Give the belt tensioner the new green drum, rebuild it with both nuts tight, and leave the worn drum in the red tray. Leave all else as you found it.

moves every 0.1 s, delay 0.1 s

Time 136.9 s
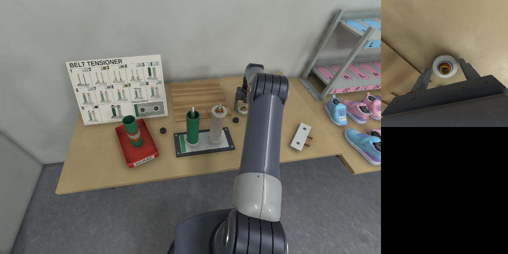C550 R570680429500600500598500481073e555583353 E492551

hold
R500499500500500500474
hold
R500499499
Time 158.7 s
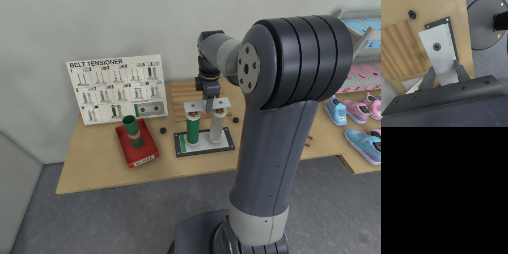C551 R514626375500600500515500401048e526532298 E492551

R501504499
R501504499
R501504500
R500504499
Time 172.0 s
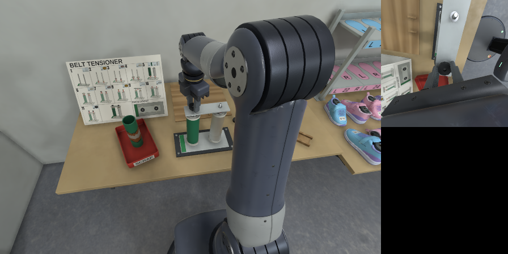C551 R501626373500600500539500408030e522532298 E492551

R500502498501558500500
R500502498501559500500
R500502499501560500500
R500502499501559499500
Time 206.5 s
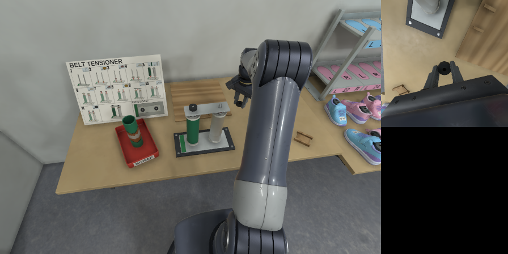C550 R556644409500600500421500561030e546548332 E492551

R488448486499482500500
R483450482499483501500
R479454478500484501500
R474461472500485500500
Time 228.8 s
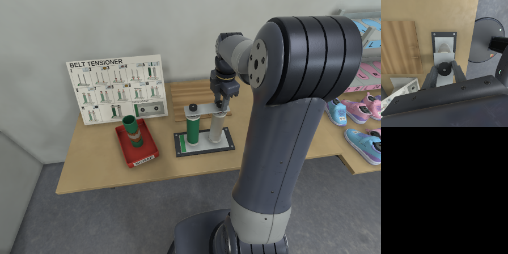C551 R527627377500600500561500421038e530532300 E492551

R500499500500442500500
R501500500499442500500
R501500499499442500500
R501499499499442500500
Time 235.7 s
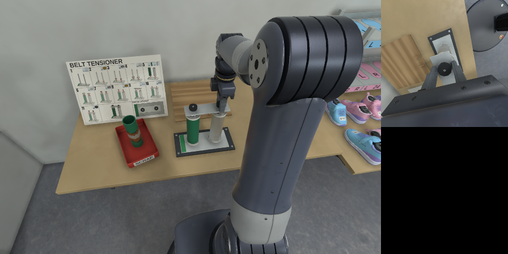C551 R527628377500600500528500404038e530532300 E492551

R500499499499448500500
R501500499500448500500
R501500499500448500500
R500500500500448500500
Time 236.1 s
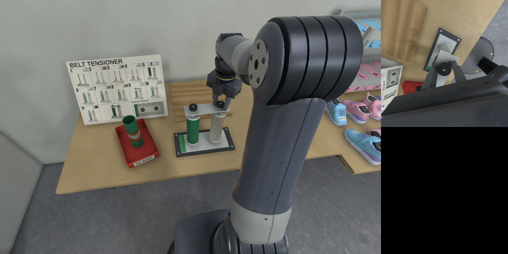C551 R527628377500600500587500451038e530532300 E492551

R500499500499447500500
R501499499499448500500
R501500499500452500500
R500500499500472500500
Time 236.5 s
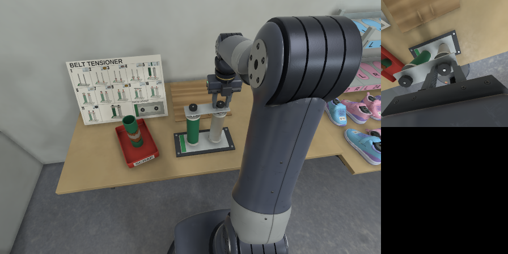C551 R527628377500600500597500526038e530532300 E492551

R500499500500491500500
hold
hold
R501500499500501500482
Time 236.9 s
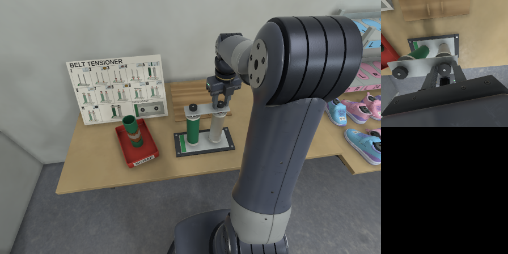C551 R527628377500600500594500534038e530533300 E492551

hold
hold
hold
hold
hold
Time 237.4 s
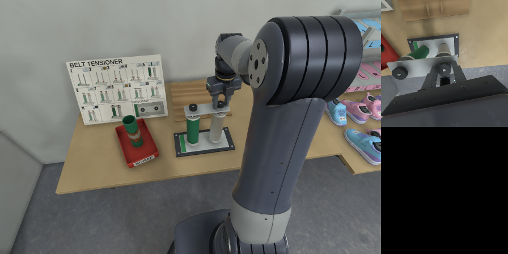C551 R527628377500600500594500533035e530533300 E492551

hold
hold
R501499500500505500500
R501499500500525500500
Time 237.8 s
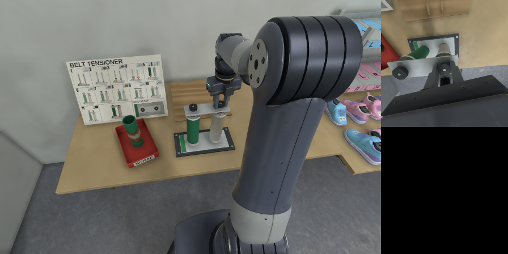C551 R527628377500600500595500530030e530533300 E492551

R501499500500545500500
R501499500501555500500
R501499500501556500500
R501499500501558500500
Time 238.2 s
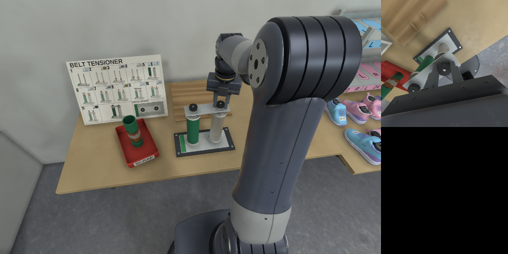C551 R527628377500600500591500458030e530533300 E492551

R501499500501558499500
R501499500501557499500
R501499500501556499500
R501499500501557499500
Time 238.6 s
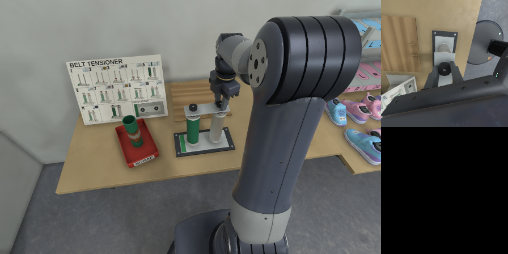C551 R527628377499600499529500404030e530533300 E492551

R501499500501557499500
R501499500501556499500
R501499500501555499500
R501499500501553499500
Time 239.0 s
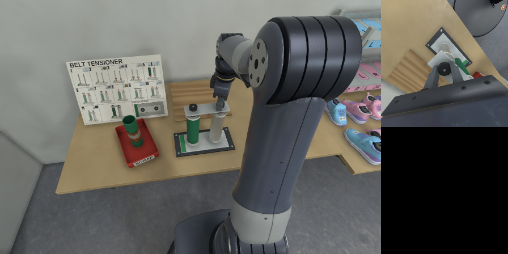C551 R527628377499600500449499414030e530533300 E492551

R501499500501548499500
R501499500501539498500
R501499500500530498500
R501499500500517499500
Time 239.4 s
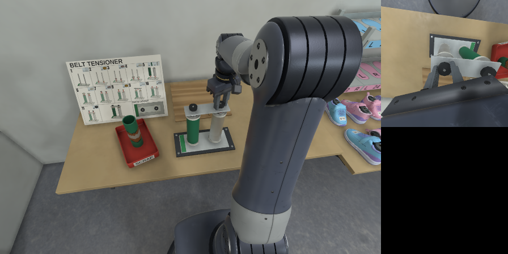C551 R527628377500600500410500456030e530533300 E492551

R501499500501507500500
hold
hold
hold
R501499500500502500514
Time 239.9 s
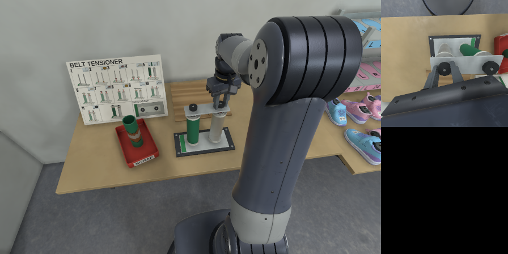C551 R527628377500600500408500460030e530533300 E492551

hold
hold
R500500499
hold
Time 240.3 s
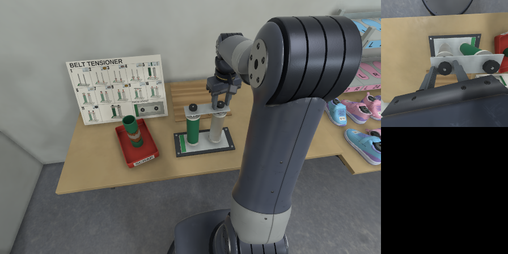C551 R527628377500600500408500462044e530533300 E492551

hold
hold
R501496499
R501492499
R500486499
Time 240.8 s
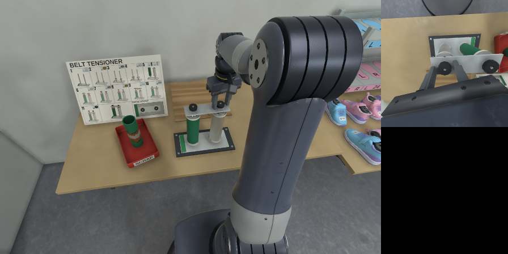C551 R527626377500600500408500462044e530532299 E492551

R502479498500500500536
R510471492500501500500
R521466485500503500500
R533469478500505500500
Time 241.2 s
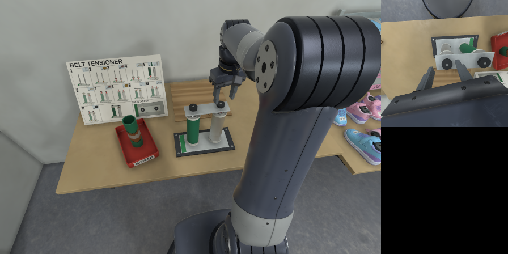C551 R531615374500600500407500464063e532530292 E492551

R542475472500505500500
R544483470500505500500
R542488471499505500500
R532495478
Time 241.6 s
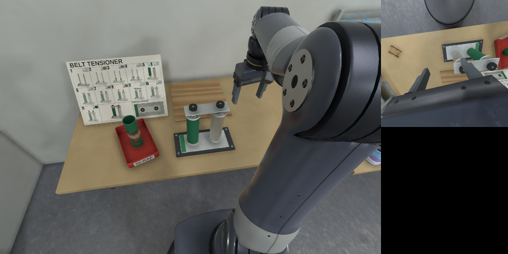C551 R551604361499600500404499471080e537525279 E492551

R521500486500502499500
R511502493500501499500
hold
hold
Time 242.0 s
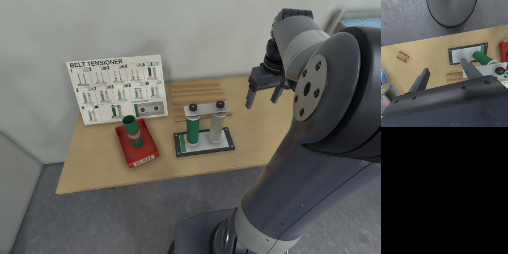C551 R557604357500600500404500472080e537525277 E492551

hold
hold
hold
hold
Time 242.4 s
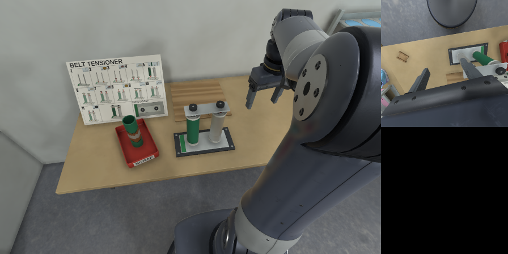C551 R557604357500600500404500472080e537525277 E492551

R500500500
hold
hold
hold
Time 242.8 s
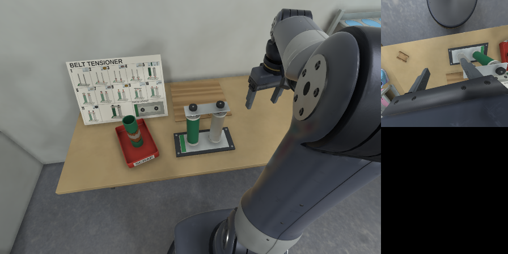C551 R557604358500600500404500472080e537525277 E492551

done
